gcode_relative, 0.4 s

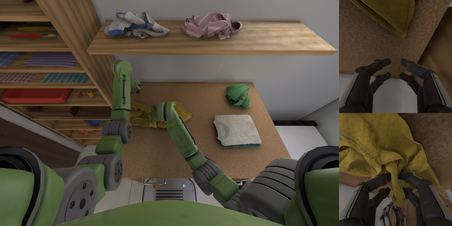R 509 93 847, 46 32 -83, -69 72 -11, 4, tips 18 -12 145, 18 8 143, -18 9 144, -18 -11 145. L 689 242 874, 34 4 -94, -12 99 0, 19, tips 19 18 147, 18 -18 146, -18 -18 147, -18 18 147. Base. Head 0 57. Camera 104 1 1496, 54 0 -84, 0 -100 0

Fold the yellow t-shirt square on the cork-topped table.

T1 G91 G1 X-1.4 Y-1.8 Z-0.3 A0.0 B0.0 C0.0 S0.0
T2 G91 G1 X0.0 Y0.0 Z0.0 A0.0 B0.0 C0.0 S19.5
